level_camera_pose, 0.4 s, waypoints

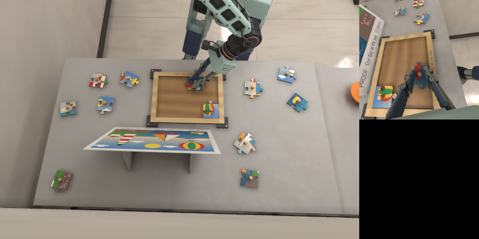R 55 855 486, -54 84 -9, -16 1 99, 30. Base. Camera 895, -1 94 35, 100 1 0
R514714372446584491484501599030 B500500500

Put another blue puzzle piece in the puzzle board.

R515708370446584490482501598034
